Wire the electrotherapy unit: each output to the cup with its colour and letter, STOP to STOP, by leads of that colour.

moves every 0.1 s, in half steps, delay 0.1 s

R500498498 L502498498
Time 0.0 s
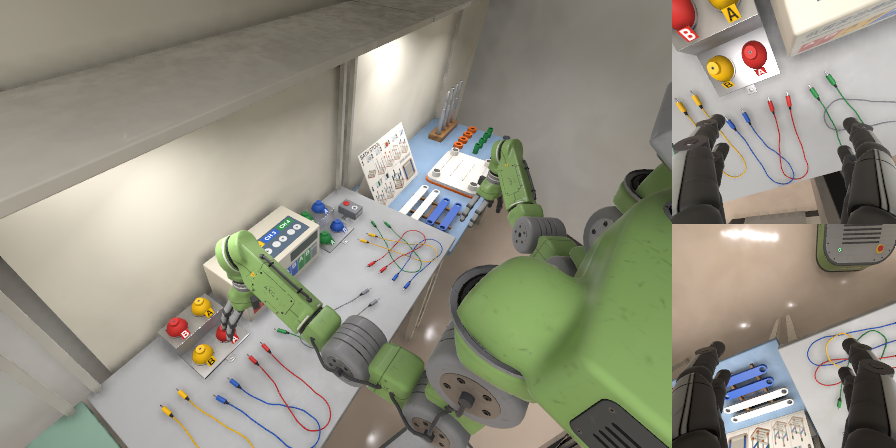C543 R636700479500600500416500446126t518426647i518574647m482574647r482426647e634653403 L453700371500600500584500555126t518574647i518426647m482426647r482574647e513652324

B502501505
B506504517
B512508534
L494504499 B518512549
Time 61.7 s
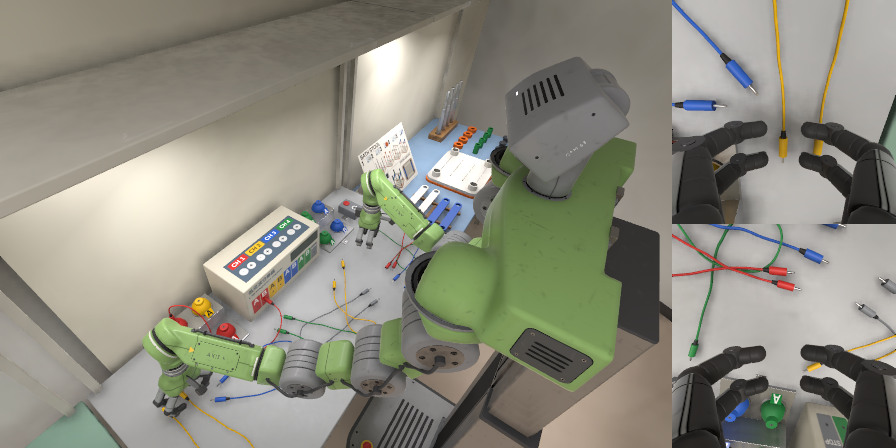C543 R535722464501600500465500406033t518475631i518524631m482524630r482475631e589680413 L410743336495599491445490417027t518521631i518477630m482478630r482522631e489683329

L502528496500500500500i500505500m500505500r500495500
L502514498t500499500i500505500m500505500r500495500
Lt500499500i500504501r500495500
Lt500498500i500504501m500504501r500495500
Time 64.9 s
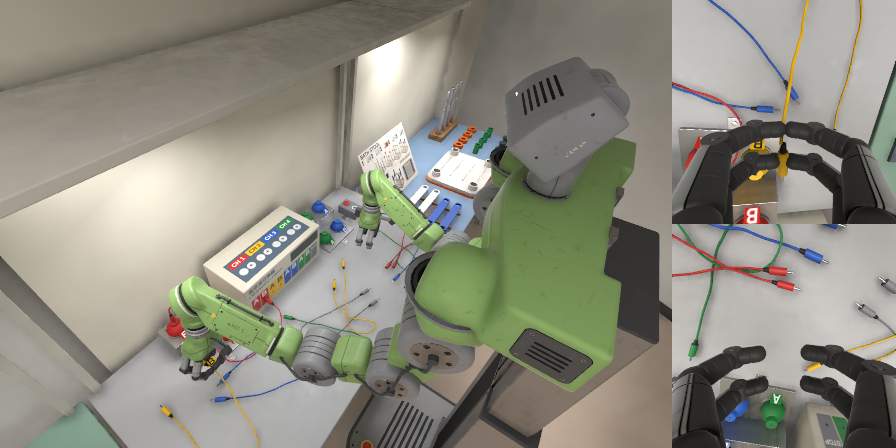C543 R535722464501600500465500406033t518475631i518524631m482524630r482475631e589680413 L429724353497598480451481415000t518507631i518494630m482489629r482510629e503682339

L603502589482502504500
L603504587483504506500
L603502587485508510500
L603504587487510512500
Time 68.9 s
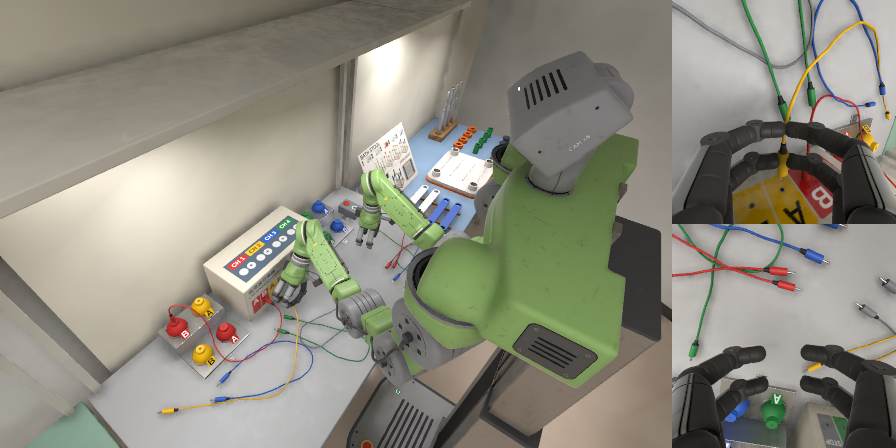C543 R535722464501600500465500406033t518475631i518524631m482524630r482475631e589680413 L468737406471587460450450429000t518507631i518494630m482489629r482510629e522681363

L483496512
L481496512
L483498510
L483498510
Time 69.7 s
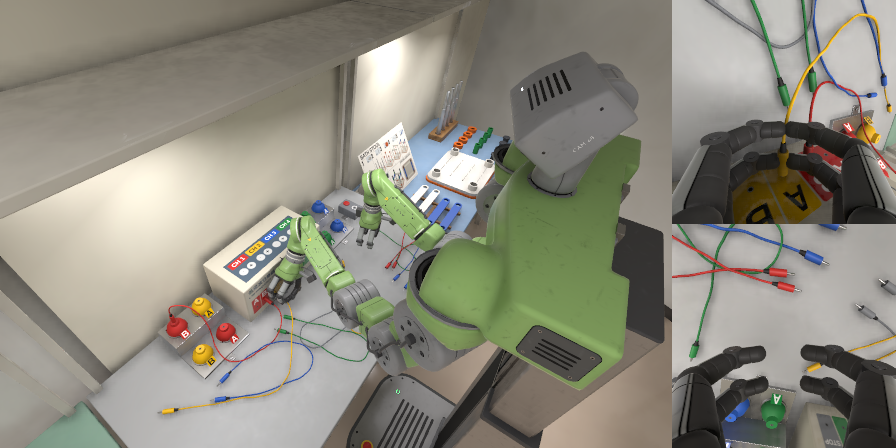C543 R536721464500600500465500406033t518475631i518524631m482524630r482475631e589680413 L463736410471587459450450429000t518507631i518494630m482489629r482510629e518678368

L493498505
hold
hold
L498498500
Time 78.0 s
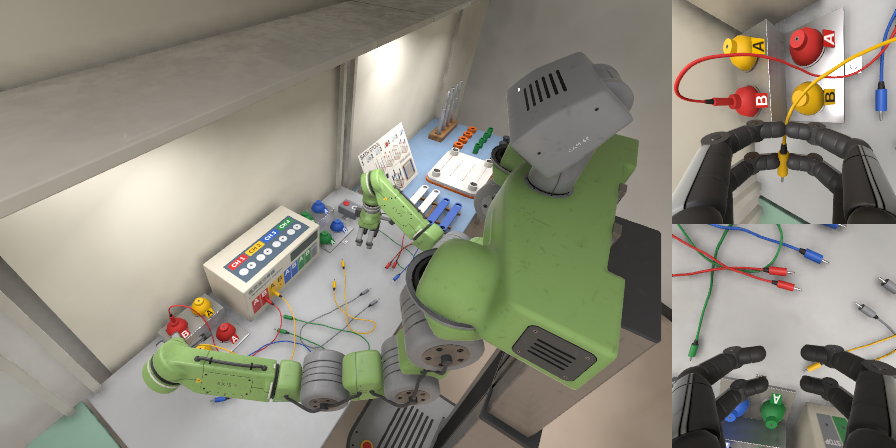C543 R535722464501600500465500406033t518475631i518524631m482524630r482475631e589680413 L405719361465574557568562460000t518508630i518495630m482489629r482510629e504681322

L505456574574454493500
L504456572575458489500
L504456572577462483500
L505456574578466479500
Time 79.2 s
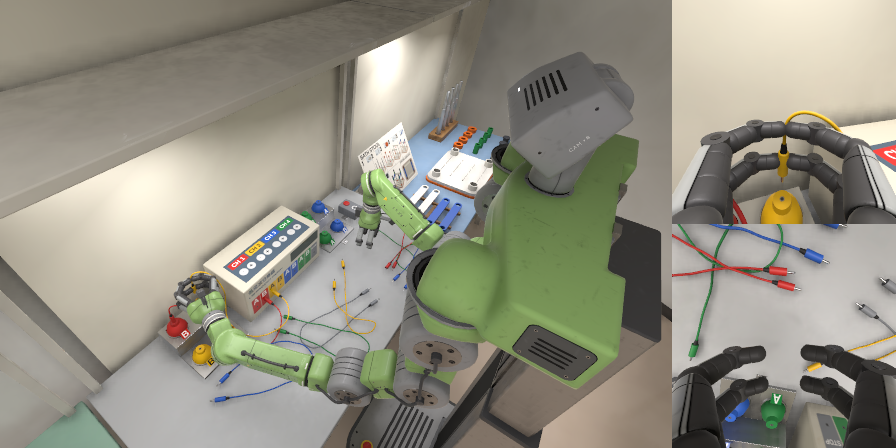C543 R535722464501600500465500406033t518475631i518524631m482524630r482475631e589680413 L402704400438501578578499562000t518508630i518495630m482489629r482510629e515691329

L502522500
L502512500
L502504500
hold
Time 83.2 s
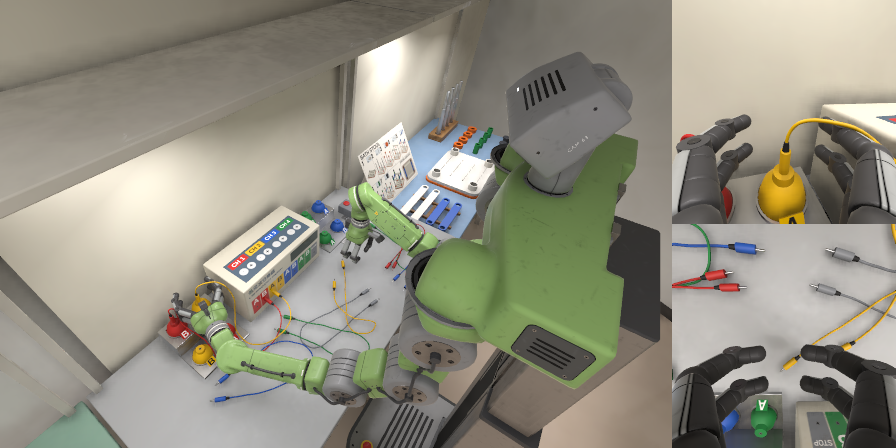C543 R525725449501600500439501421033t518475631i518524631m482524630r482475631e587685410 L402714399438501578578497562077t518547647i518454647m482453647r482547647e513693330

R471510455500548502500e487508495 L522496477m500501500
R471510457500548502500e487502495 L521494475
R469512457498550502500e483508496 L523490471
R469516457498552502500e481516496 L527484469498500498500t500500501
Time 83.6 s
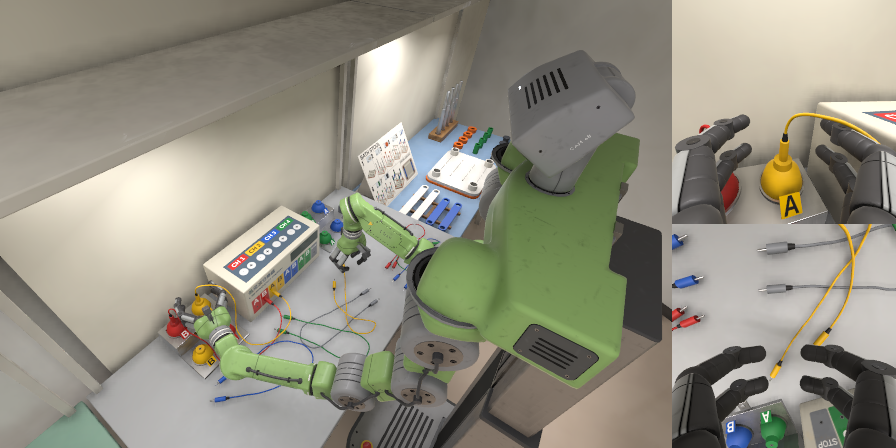C543 R518728440501600501415501447033t518475631i518524631m482524630r482475631e585687409 L406713395438501578578497562078t518548645i518454647m482454647r482547647e518694327

R467514460500550502500e479516496 L530478466494502497500t500499501
R469518461500546502500e479516496 L532474462491502493500
R474524465498540502500 L534474460487500489500t500499501
R478524470498534502500 L536476460482500488500
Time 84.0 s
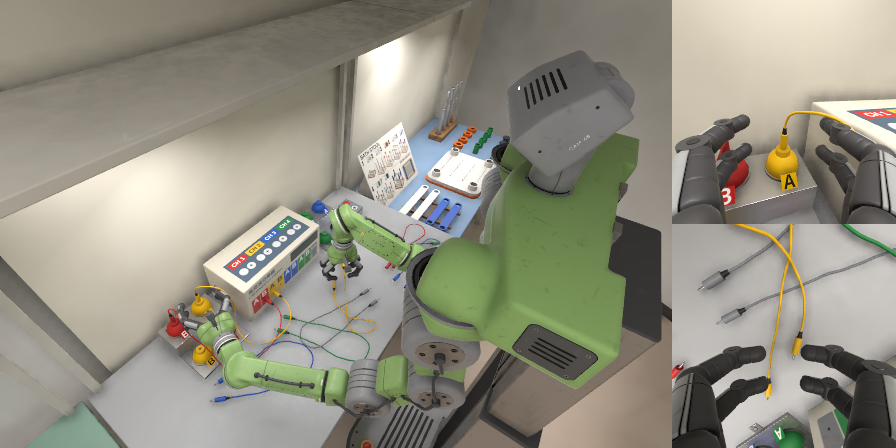C543 R510732430500600501401501485033t518475631i518524631m482524630r482475631e580692408 L413709386438509578578497562077t518547646i518454647m482454647r482547647e528693323

R483524478500526502500 L536478460480500484500
R490524487500516500500 L535482458476500481500
R495520493 L535486458473500479500
R500516496498502502500 L534492460473502479500
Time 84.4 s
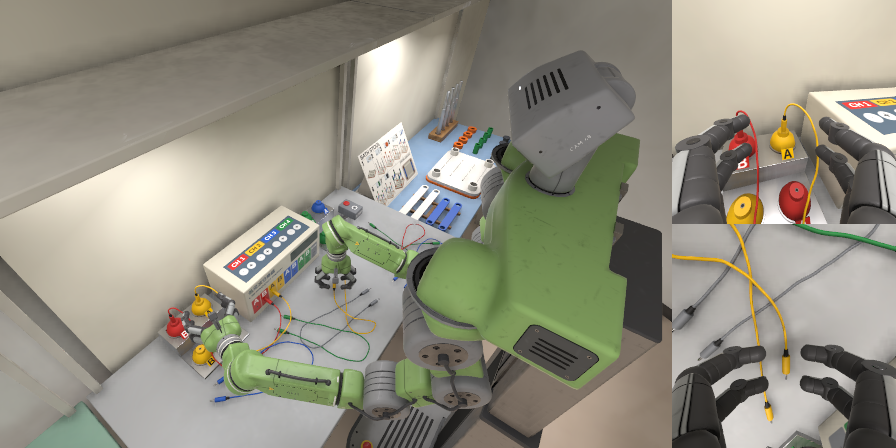C543 R506738426501600500400501502033t518475631i518524631m482524630r482475631e578694407 L420706377440529575578498563077t518547647i518454647m482454647r482547647e535688322

R500510498500502502500 L534494462476502481500
R502506500 L530498464478500482500
L527500469480500484500
L519500476484500486500
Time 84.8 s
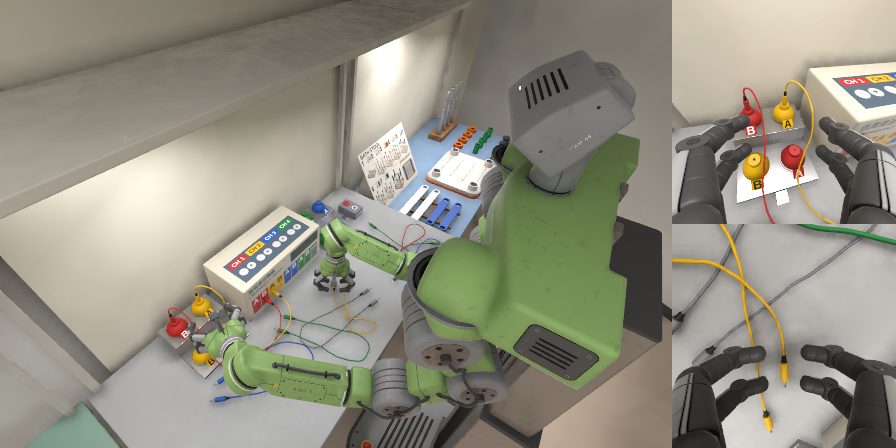C543 R506740425500600500400500503033t518475631i518524631m482524630r482475631e579695407 L426705369445547569577498563077t518547647i518454647m482454647r482547647e537685321

L514500484489500489500
L509500493
hold
R502498500
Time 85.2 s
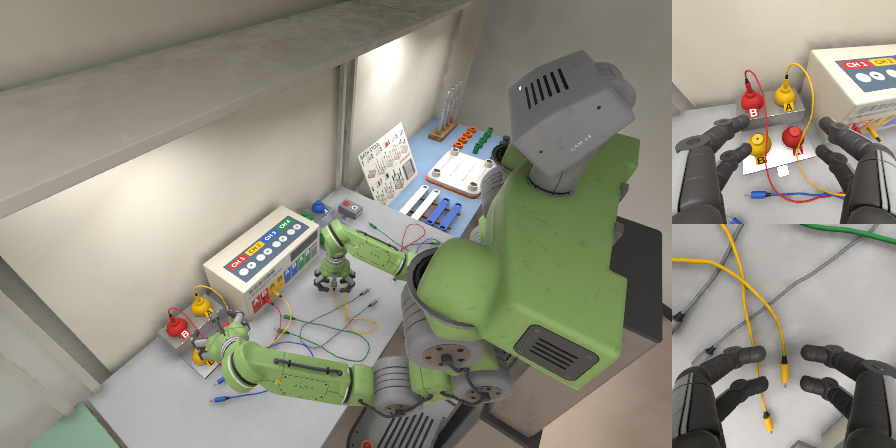C543 R506740425500600500400500503033t518475631i518524631m482524630r482475631e579695407 L429706365449557564577497564077t518547647i518454647m482454647r482547647e537683321

hold
hold
hold
R502500502
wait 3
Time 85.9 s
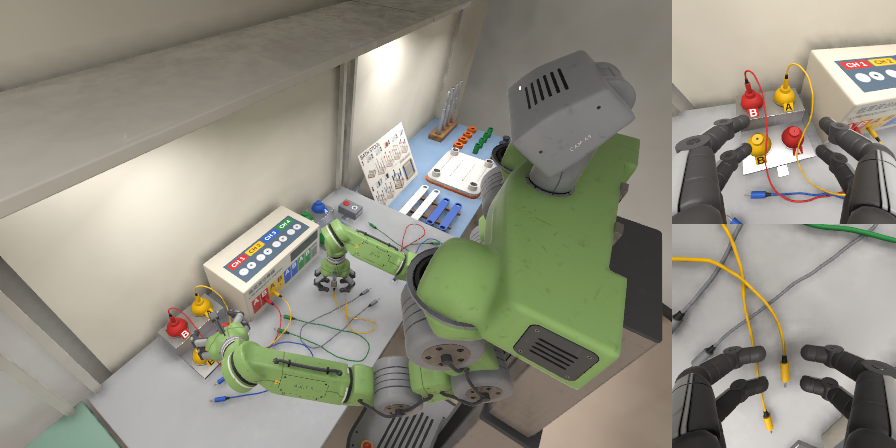C543 R506740426500600500400500503033t518475631i518524631m482524630r482475631e579695407 L429706365449557564577497564077t518547647i518454647m482454647r482547647e537683321

R504518502t500505500i500495500m500495500r500505500
R502538502498498500500
R502538502i500495500r500505500
R502528502500500502500t500503500i500495500m500495500r500505500
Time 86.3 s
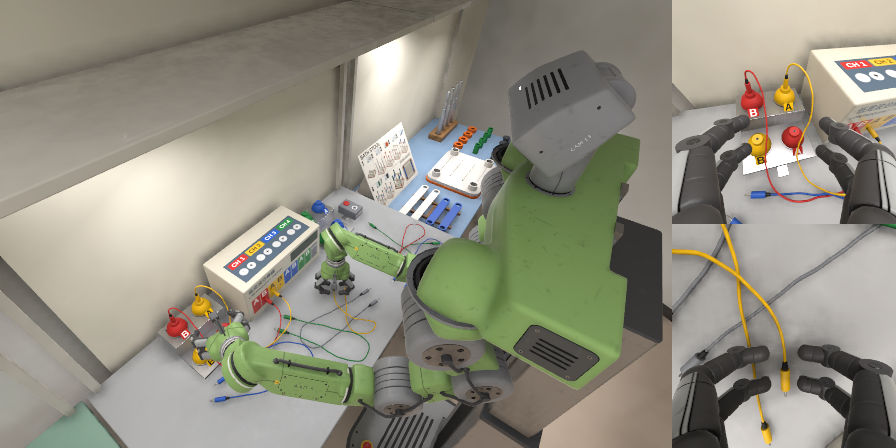C543 R506745426500600499400500502025t518479631i518521631m482521630r482479631e579696407 L429706365449557564577497564077t518547647i518454647m482454647r482547647e537683321

R502514502i500495500m500495500r500505500
Rt500502500i500495500r500505500
Rt500503500i500495500m500495500r500505500
Rt500503500i500495500m500495500r500505500 L502500500498500500500
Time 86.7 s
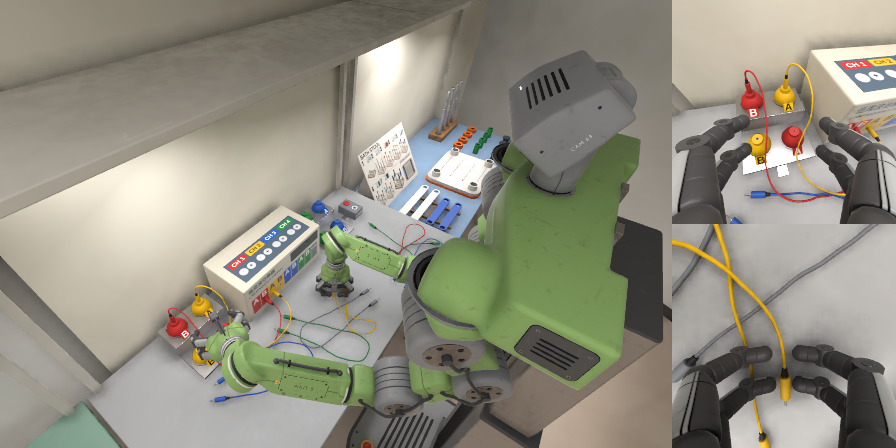C543 R506748426500600500400500502018t518482630i518515630m482516630r482484630e580697407 L429706365449557564577497564077t518547647i518454647m482454647r482547647e537683321

Rt500504500i500495500r500504500
Rt500504501i500495501m500496501r500504501
Rt500504501i500496501m500501501r500499501
Rt500504500i500495500m500501500
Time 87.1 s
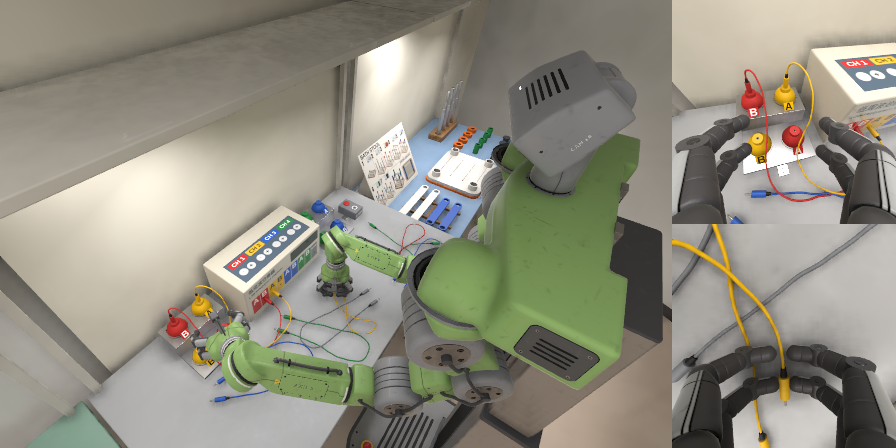C543 R506748426499600500400499502006t518487631i518509631m482512631r482488631e580697407 L429706365449558564577498564077t518547647i518454647m482454647r482547647e537683321

Rt500504500i500495500r500499500
Rt500504500i500495500
Rt500504500i500495500
Rt500504500i500495500
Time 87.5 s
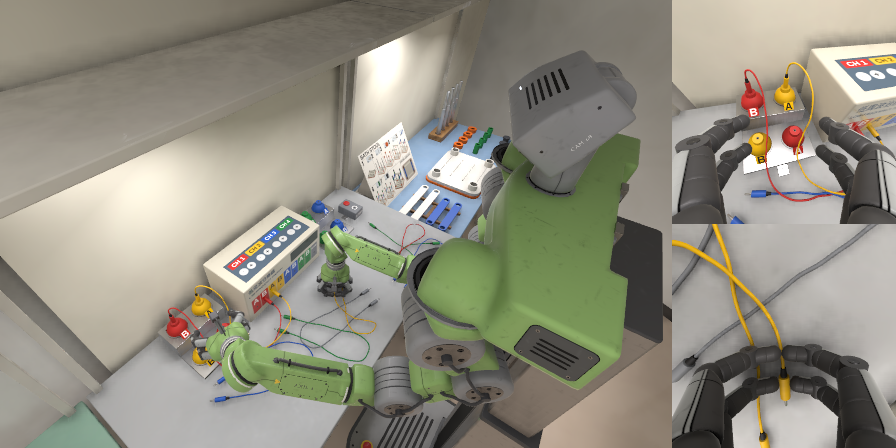C543 R506748426499600500400499502000t518490631i518506631m482513630r482487630e580697407 L429706365449558564577498564077t518547647i518454647m482454647r482547647e537683321

R504504500t500504500i500497500
Rt500507495i500488492m500489494r500512494
Rt500514489i500478482m500478485r500523485
Rt500520483i500470472m500471477r500529477
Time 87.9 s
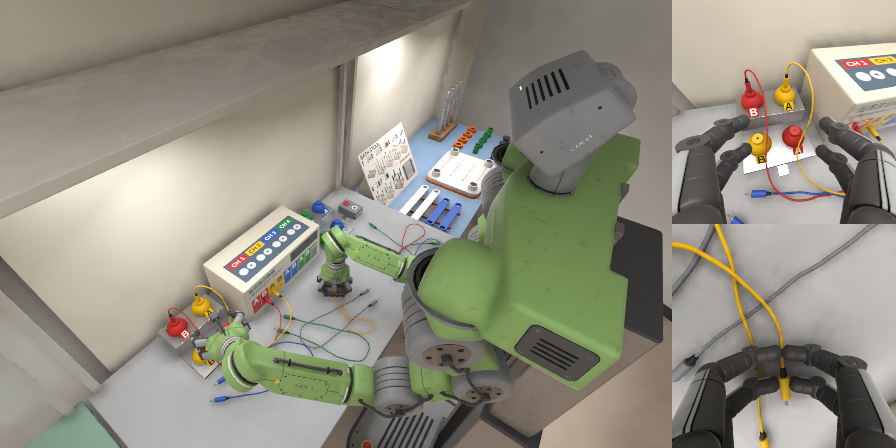C543 R506748426499600500400499502000t518492630i518505631m482511629r482489629e580697407 L429706365449558564577498564077t518547647i518454647m482454647r482547647e537683321

Ri500471474m500473479r500527478
Rt500519485m500473480
R504494500r500527480
R504474500502498500500
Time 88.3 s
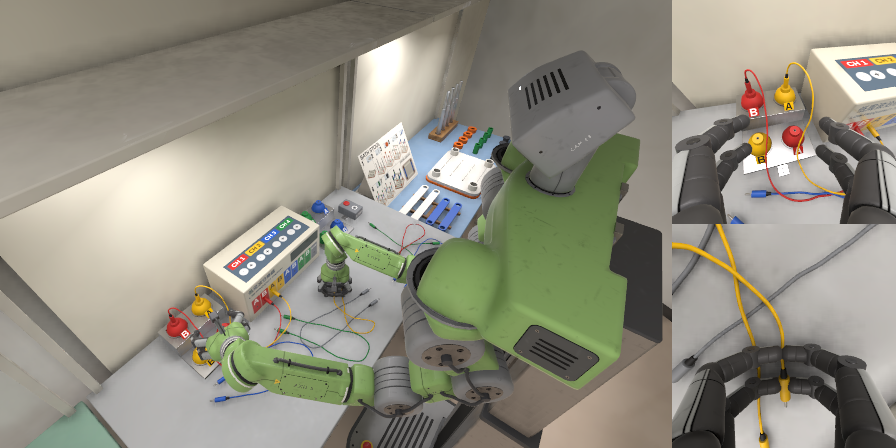C543 R506748426499600500400499502000t518492630i518505630m482510628r482490629e580697407 L429706365449558564577498564077t518547647i518454647m482454647r482547647e537683321

R502464500510486501500
R504470498523466503500
R508482497535448508500
R508486499541436509500
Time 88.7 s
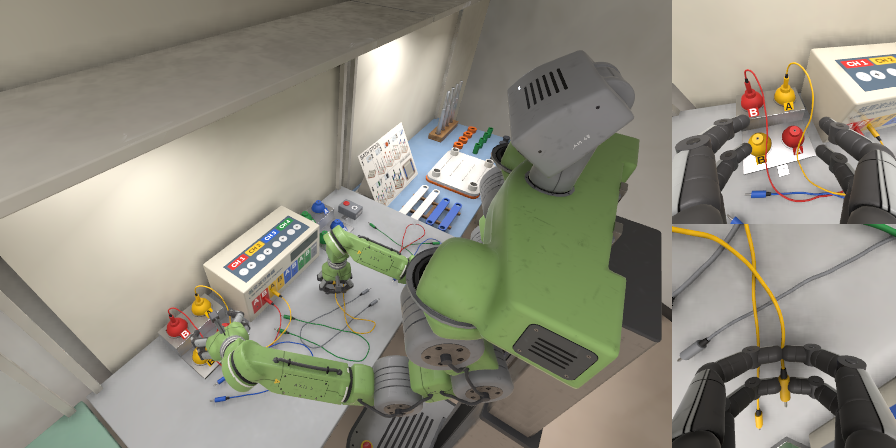C543 R506742426495599514402498479000t518492630i518505630m482510629r482490629e584697404 L429706365449558564577498564077t518547647i518454647m482454647r482547647e537683321

R506488499545432507500
R504488500547432505500
R502490502549432504500
R500492502547436505500
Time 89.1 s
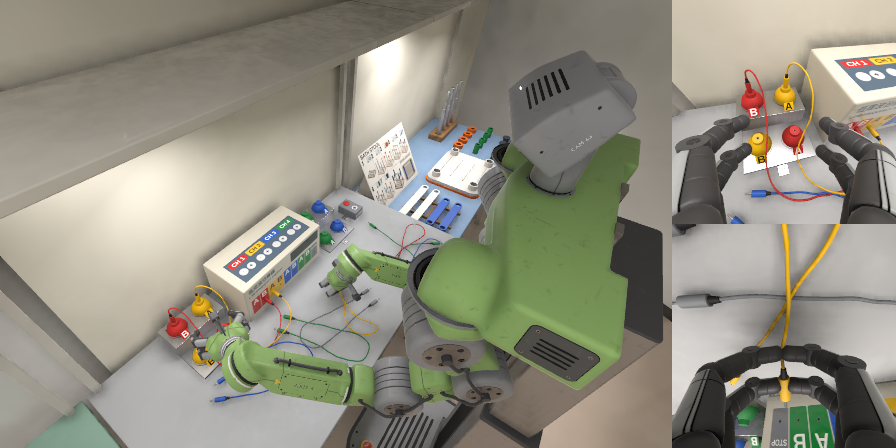C543 R506739427477588540425510435000t518492630i518505630m482510629r482490629e597699401 L429706365449558564577498564077t518547647i518454647m482454647r482547647e537683321

R500492502545442503500
R498492502542450499500
R496494502540456497500
R496494500538458500500
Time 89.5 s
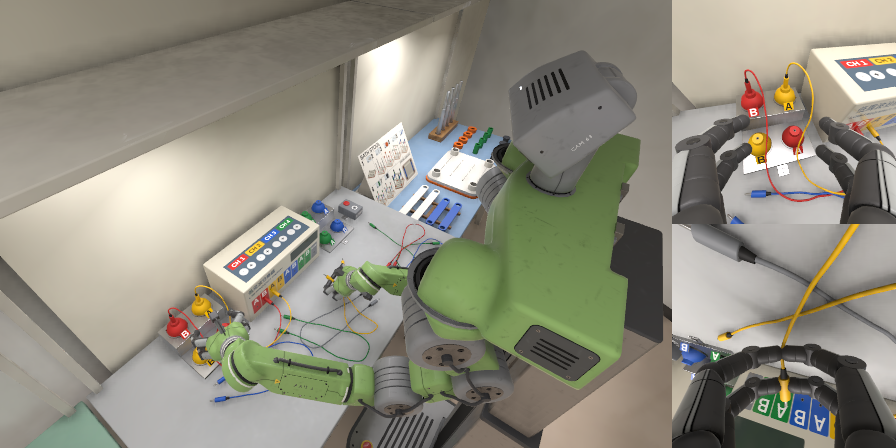C543 R505737428458574553455534418000t518492630i518505630m482510629r482490629e607700402 L429706365449558564577498564077t518547647i518454647m482454647r482547647e537683321

R496494500540456497500
R496492500543454493500 L502498500
R492490501549452490500
R490490501555448488500
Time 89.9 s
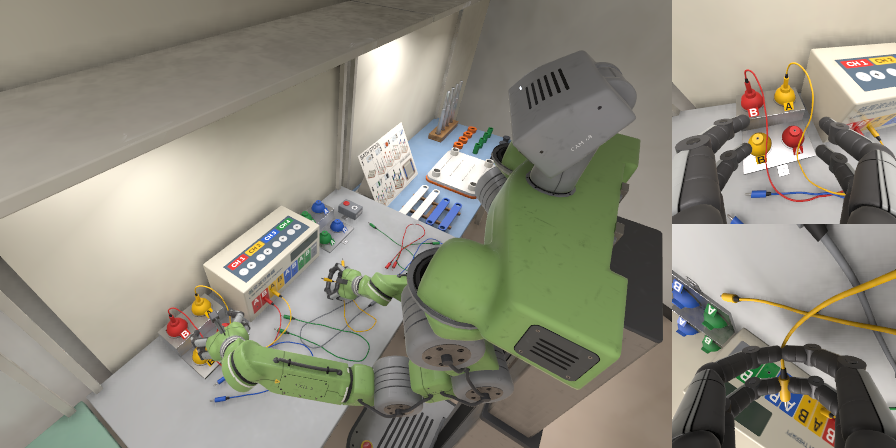C543 R503735428444560557481558421000t518492630i518505630m482510629r482490629e613700403 L429706365449558564577498564077t518547647i518454647m482454647r482547647e537683321

R488490501559448487500i500471475
R488488499563448487500
R487488495565448484500
R485488494565450484500
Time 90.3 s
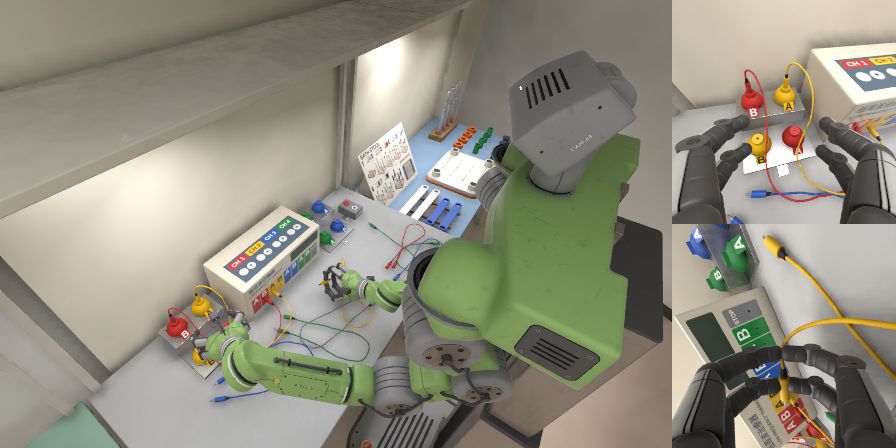C543 R499732428426539554519590460000t518492630i518505630m482510629r482490629e622699404 L429706365449558564577498564077t518547647i518454647m482454647r482547647e537683321

R483488492567452486500
R483488492567452486500
R482488488569454486500
R482488486569456486500t500520484
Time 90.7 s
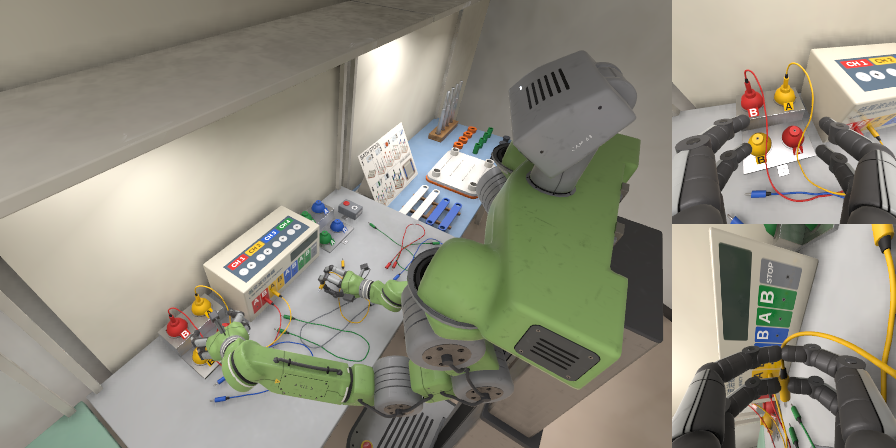C543 R495730426413526543533594510000t518492630i518505630m482510629r482490629e625698403 L429706365449558564577498564077t518547647i518454647m482454647r482547647e537683321

R482488484569456486500
R482488484569456488500i500471474
R482490482571456490500
R483492478571456490500
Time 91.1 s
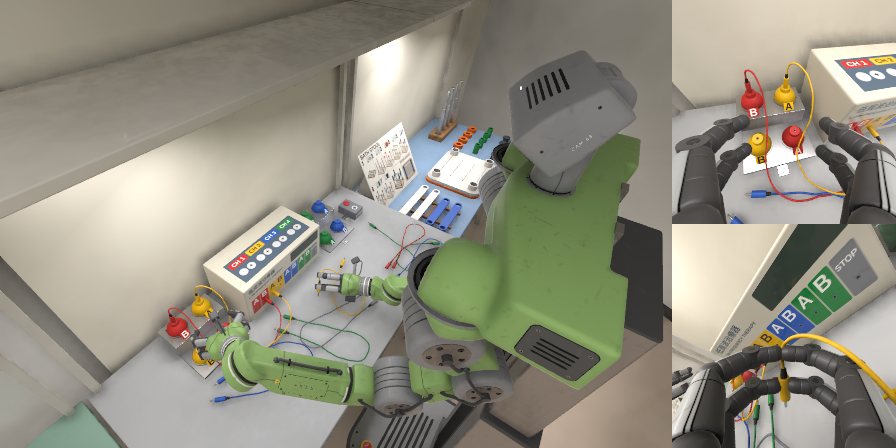C543 R490727422404517522527565571000t519492630i518505630m482510629r482490629e624696398 L429706365449558564577498564077t518547647i518454647m482454647r482547647e537683321

R483492478570456492500
R485494478570454492500m500473480
R487496475570454494500
R487498475570454494500
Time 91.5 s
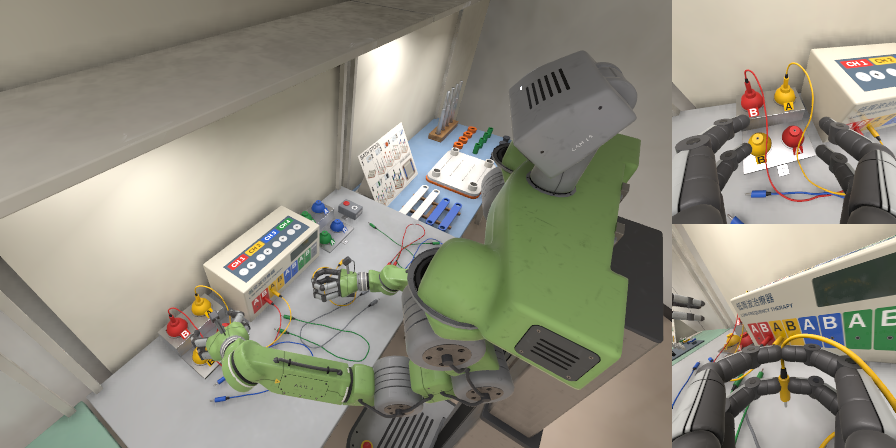C543 R487726416402518498501518598000t519492630i518505630m482510629r482490629e619694396 L429706365449558564577498564077t518547647i518454647m482454647r482547647e537683321

R487500475568452496500
R489502477568452496500
R491504477568450498500
R491504477566450498500
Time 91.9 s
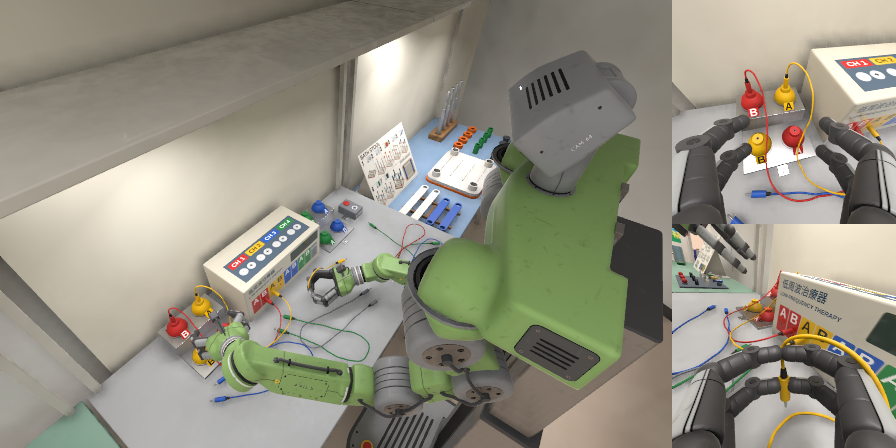C543 R484727410407527475467468589000t519492630i518505630m482510629r482490629e612695397 L429706365449558564577498564077t518547647i518454647m482454647r482547647e537683321

R492508479564448499500
R494510481562446497500
R496514484562444497500
R497516488560442497500r500528479
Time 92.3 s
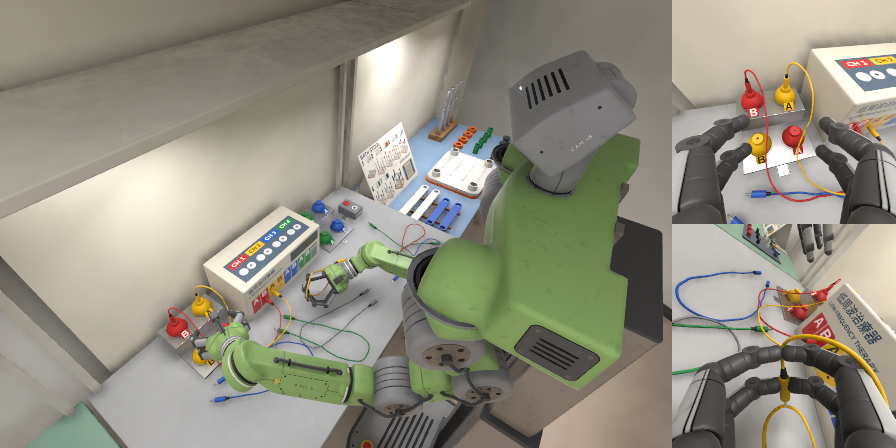C543 R483730406421545458439435545000t519492631i518505630m482510629r482490629e602695401 L429706365449558564577498564077t518547647i518454647m482454647r482547647e537683321

R493514493560440499500
R492512499558440497500
R493512505556438496500
R491510509554436494500
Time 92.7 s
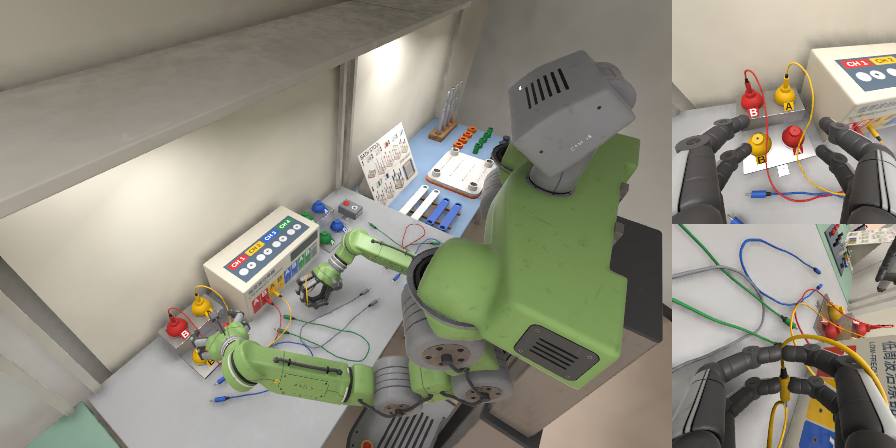C543 R481734405443566451431429484000t519492631i518505630m482510629r482490629e588694407 L429706365449558564577498564077t518547647i518454647m482454647r482547647e537683321

R489508513549438492500
R490504515543444491500
R493500511531458492500
R498498504515480494500
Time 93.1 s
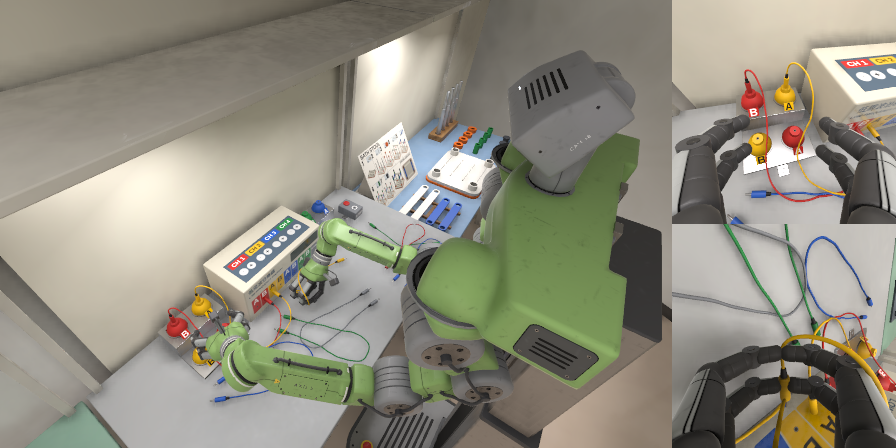C543 R480736408465582455443443441000t519492631i518505630m482510629r482490629e576690410 L429706365449558564577498564077t518547647i518454647m482454647r482547647e537683321

hold
R502498500502500500500
hold
hold
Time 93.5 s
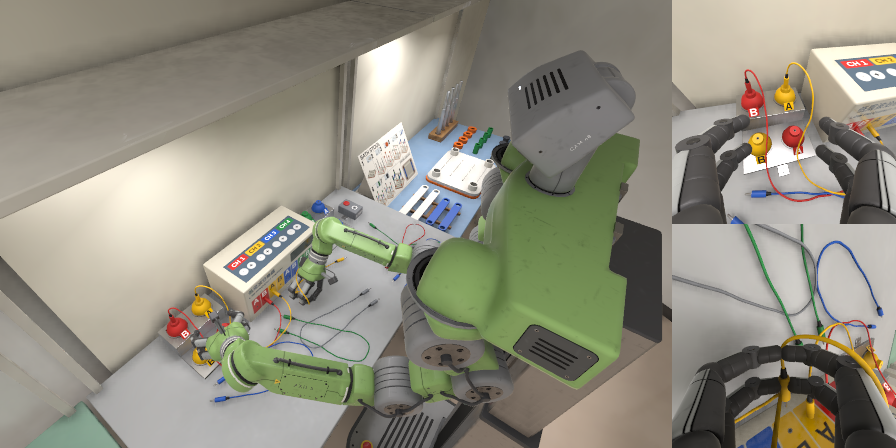C543 R480736409468585458445447435000t519492631i518505630m482510629r482490629e572688411 L429706365449558564577498564077t518547647i518454647m482454647r482547647e537683321

R493500507504494500500
R484502514506490499500
R476500519504492500500
R476498519502498500500
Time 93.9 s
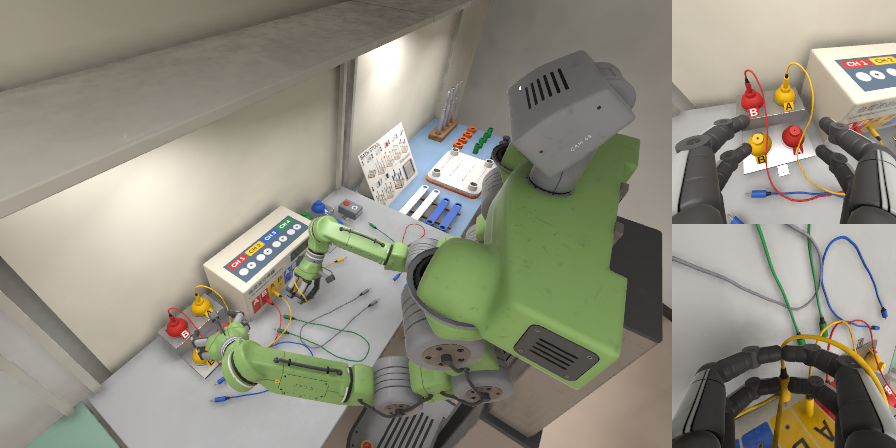C543 R477737411471586458448449431000t519492631i518505630m482510629r482490629e569687412 L429706365449558564577498564077t518547647i518454647m482454647r482547647e537683321

R482498514
R491498509
R498498504
hold
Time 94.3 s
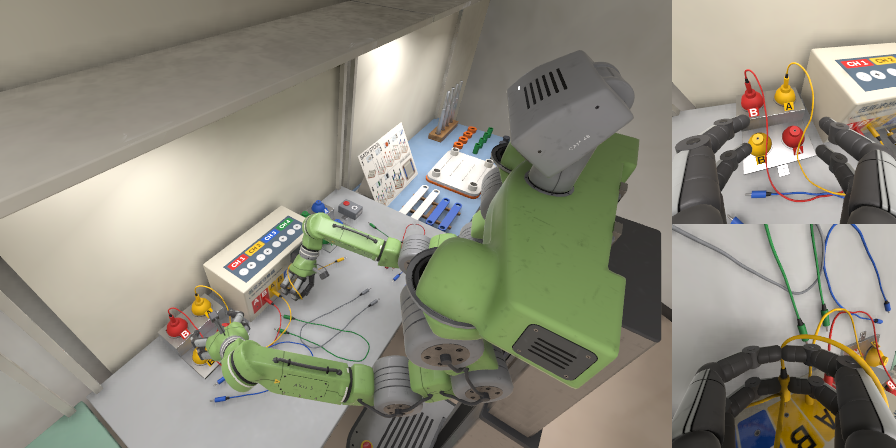C543 R473737413471586459448450431000t519492631i518505630m482510629r482490629e564685414 L429706365449558564577498564077t518547647i518454647m482454647r482547647e537683321

hold
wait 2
R491498507
R481498512502502498500
R482498514
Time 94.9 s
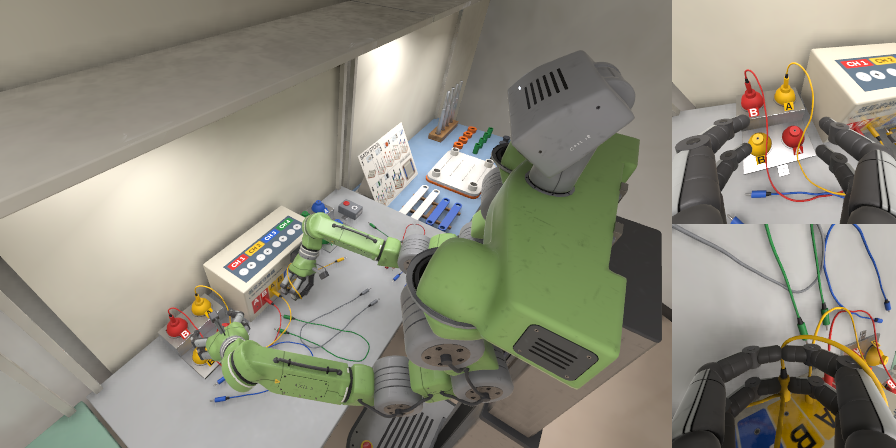C543 R471736414471586459448450431000t519492631i518505630m482510629r482490629e562684415 L429706365449558564577498564077t518547647i518454647m482454647r482547647e537683321

R487498510500500500500
hold
R496496504
hold
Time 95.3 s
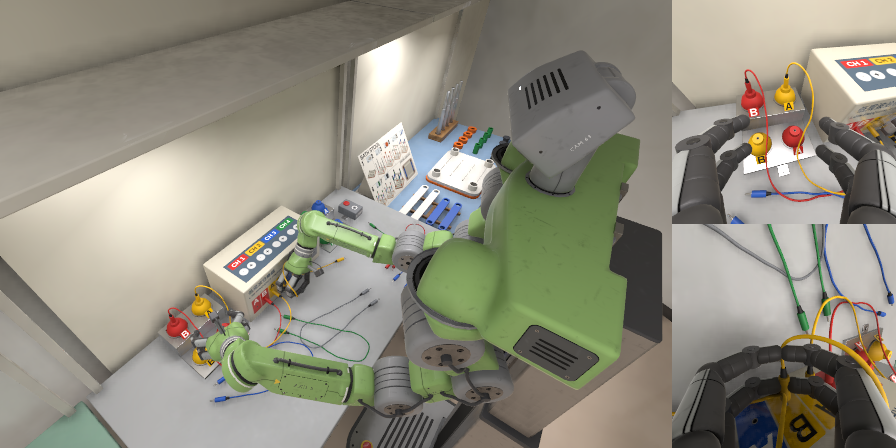C543 R470737416472587459447450431000t519492631i518505630m482510629r482490629e560683416 L429706365449557564577498564077t518547647i518454647m482454647r482547647e537683321

hold
hold
hold
R493496507
